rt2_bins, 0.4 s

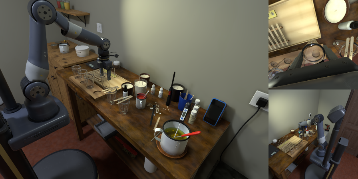R 466 -39 128, 0 0 -100, -1 -100 0, 70. Base. Camera -57 -816 618, 61 58 -54, 71 -70 4

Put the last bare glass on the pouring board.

0 78 130 127 128 128 128 106 128 128 128
